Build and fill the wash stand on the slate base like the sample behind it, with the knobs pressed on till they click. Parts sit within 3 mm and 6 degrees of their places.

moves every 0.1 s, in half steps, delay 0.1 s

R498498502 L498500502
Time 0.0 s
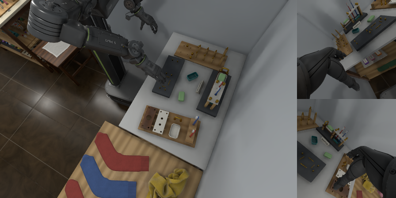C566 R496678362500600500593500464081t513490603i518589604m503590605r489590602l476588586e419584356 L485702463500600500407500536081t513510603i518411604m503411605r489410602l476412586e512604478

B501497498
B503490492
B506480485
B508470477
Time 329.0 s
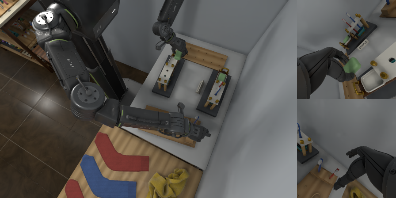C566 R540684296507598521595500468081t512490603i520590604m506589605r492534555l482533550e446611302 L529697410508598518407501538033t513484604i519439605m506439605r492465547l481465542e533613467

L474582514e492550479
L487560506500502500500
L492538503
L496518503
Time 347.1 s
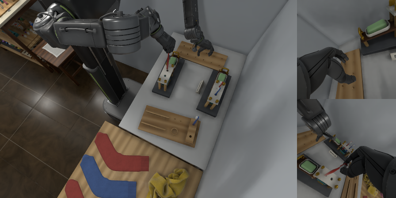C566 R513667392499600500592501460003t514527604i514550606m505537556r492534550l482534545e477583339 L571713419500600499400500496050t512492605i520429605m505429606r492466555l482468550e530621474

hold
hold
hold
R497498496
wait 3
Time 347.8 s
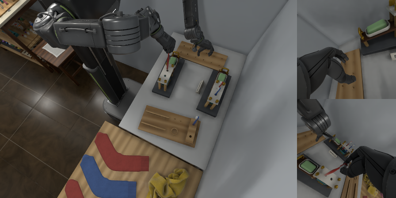C566 R513667392499600500592501460003t514527604i514550606m505537556r492534550l482534545e476583339 L571713419500600499400500496050t512492605i520429605m505429606r492466555l482468550e530621474

hold
R496500499500502498500
R493500495497504496500e502490510
R493502493497504494500e502488514
R493506495e502490512
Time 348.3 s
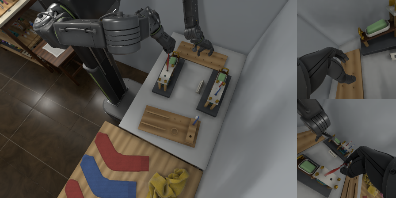C566 R513668392500600500591500459003t514527604i514550606m505537556r492534550l482534545e477583339 L571713419500600499400500496050t512492605i520429605m505429606r492466555l482468550e530621474

R495508497
R496510499
R498510498
R498510498
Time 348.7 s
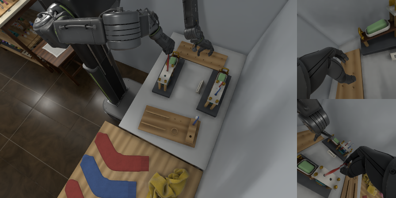C566 R513669391502600499591498458003t514527604i514550606m505537556r492534550l482534545e477582341 L571713419500600499400500496050t512492605i520429605m505429606r492466555l482468550e531621474

R498508498
hold
R496502501
hold
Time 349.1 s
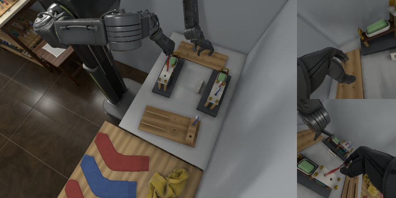C566 R513670391502600499591498458003t514527604i514550606m505537556r492534550l482534545e477583341 L571713419500600499400500496050t512492605i520429605m505429606r492466555l482468550e531621474

hold
hold
R496508499
R496518499
R496536499e509542494
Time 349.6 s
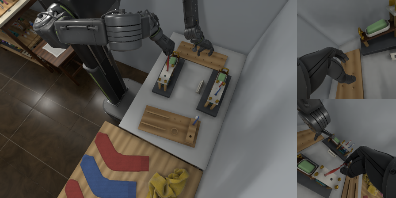C566 R513671391502600499591498458003t514527604i514550606m505537556r492534550l482534545e478583341 L571713419500600499400500496050t512492605i520429605m505429606r492466555l482468550e531621474

R496548501e511562490
R496562501500502500500e511576492
R496568501e507582493
R496570501e505580495 Le503496493
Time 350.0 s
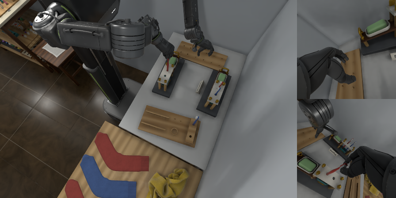C566 R513678391502600499591498458003t514527604i514550606m505537556r492534550l482534545e479592340 L571713419500600499400500496050t512492605i520429605m505429606r492466555l482468550e530621474

R494564501e502572498 Le503494491
R496554501e500560498
R494542501e498550498
R496528501
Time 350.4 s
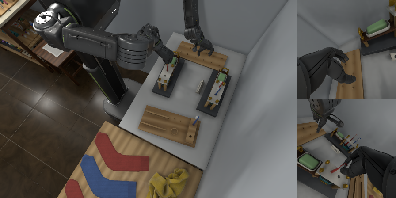C566 R512690392501600499590498457003t514527604i514550606m505537556r492534550l482534545e480604340 L571713419500600499400500496050t512492605i520429605m505429606r492466555l482468550e531620474

R496518499
R498510498
hold
hold
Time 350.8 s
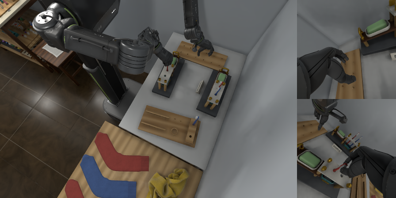C566 R512694392502600499590498457003t514527604i514550606m505537556r492534550l482534545e479609340 L571713419500600499400500496050t512492605i520429605m505429606r492466555l482468550e531620474

hold
Rt501505499i501494498
Rt500502500i500498500
Rt500499500i500501500
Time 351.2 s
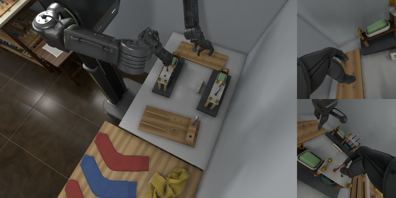C566 R512694392502600499590498457004t514527605i514549606m505537556r492534550l482534545e479609340 L571713419500600499400500496050t512492605i520429605m505429606r492466555l482468550e531620474

Rt500499500i500501500
Rt500498500i500502500
Rt500498500i500503500
Rt500495500i499506500m500500501r500500501l500500501
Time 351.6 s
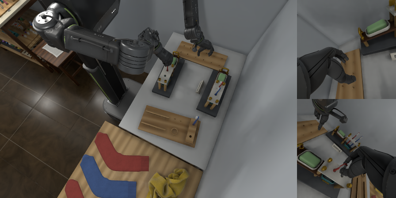C566 R512694392502600499590498457007t513525605i514552606m505537556r492534550l482534545e479609340 L571713419500600499400500496050t512492605i520429605m505429606r492466555l482468550e531620474

Rt500497499i499505499m500499503r500500503
Rm500500504r500499504l500500502
Rt499500500m500500504r500500504l500500502
Rm500500502r500500502
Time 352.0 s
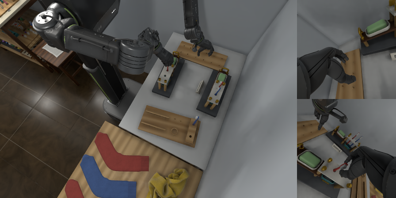C566 R512694392502600499590498457012t513522604i513557605m505536560r492534553l482534547e480609340 L571713419500600499400500496050t512492605i520429605m505429606r492466555l482468550e531620474

Ri500499500m500500502r500500502l500500501
R498496498t500501500l501499502
R498488498m500501501l501499502
R496476499l500500501
R496462501l500500501e499474494
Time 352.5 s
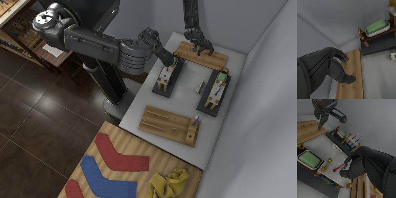C566 R512693392502600499590498457012t513522605i513556605m505536562r492534556l482533549e479609340 L571713419500600499400500496050t512492605i520429605m505429606r492466555l482468550e531620474

R498452498e502456498
R504456487e499454494 Le501500496
R509470470e490462479
R521484444e481472459
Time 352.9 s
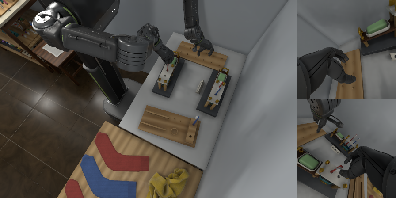C566 R513687391502600499590498457012t513522604i513556605m505537562r492534556l482533550e479603339 L571713419500600499400500496050t512492605i520429605m505429606r492466555l482468550e531620473

R531492418t500498500i500502500e473476446
R543494393e459490424
R549500378e449508415
R552500372502500500500e446506418
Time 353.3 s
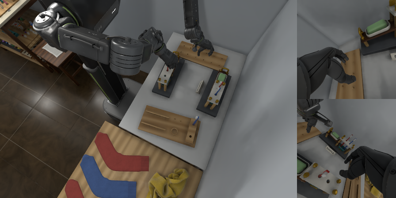C566 R518685380502600499590498457014t513521605i513558605m505537562r492534556l482533550e475598331 L571713419500600499400500496050t512492605i520429605m505429606r492466555l482468550e531619473

R551502370502498500500e450498433
R553500369e449506438
R553502369500498500500e450516443
R553502368e456518453
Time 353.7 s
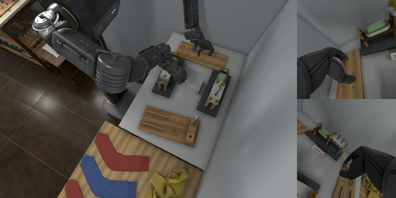C566 R527685358501600500591499458015t513520605i513558605m505537562r492534556l482533550e466599318 L571713419500600499400500496050t512492605i520429605m505429606r492466555l482468550e531620473

R553504368e464522463
R553504369500500500500e471524474
R552506372
R547506383500498500500
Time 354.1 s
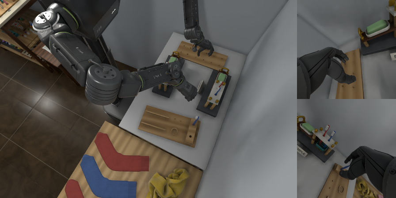C566 R536686336500600500591500459015t513520605i513558605m505537562r492534556l482533550e459602311 L571713419500600499400500496050t512492605i520429605m505429606r492466555l482468550e531620474

R543506395
R534508421
R522512448
R510512474e503524506
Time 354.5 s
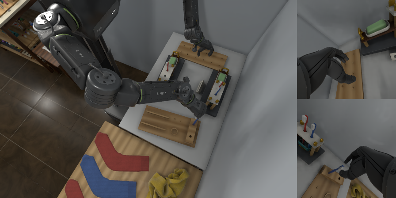C566 R544688317500600500591500460015t513520605i513558605m505537562r492534556l482533550e459605310 L571713419500600499400500496050t512492605i520429605m505429606r492466555l482468550e531620474

R502510489e503524504
R498508498e500520502
hold
hold
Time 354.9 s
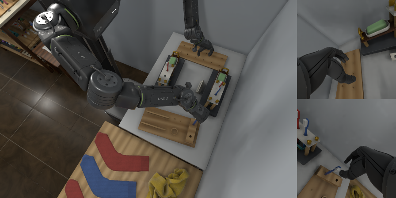C566 R546690313500600500591500460015t513520605i513558605m505537562r492534556l482533550e459609310 L571713419500600499400500496050t512492605i520429605m505429606r492466555l482468550e531619474

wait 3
R496498503
R497498505
hold
hold
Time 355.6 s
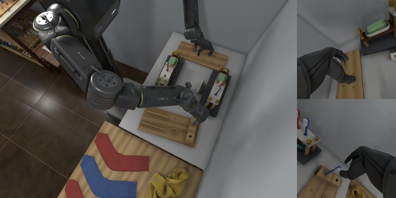C566 R546690314500600500591500459015t513520605i513558605m505537562r492534556l482533550e459609310 L571713419500600499400500496050t512492605i520429605m505429606r492466555l482468550e531620474

hold
hold
R498500500502498500500
R498502500502494500500
R498506500500488500500
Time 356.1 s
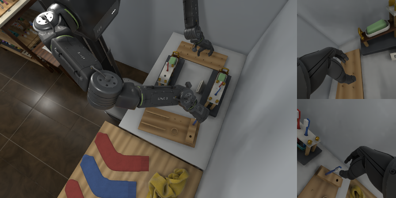C566 R546690314500600501592500461015t513520605i513558605m505537562r492534556l482533550e459609310 L571713419500600499400500496050t512492605i520429605m505429606r492466555l482468550e531620474

R498508502500484500500
R498510502500482500500
R498514502500484500500
R498524502
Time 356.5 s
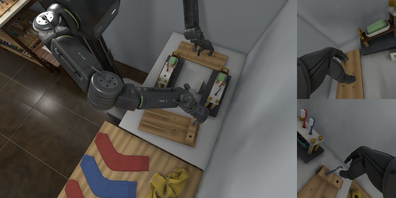C566 R546692314500600501595500468015t513520605i513558605m505537562r492534556l482533550e459610310 L571713419500600499400500496050t512492605i520429605m505429606r492466555l482468550e531620474

R496534503
R496536503
R496530501
hold
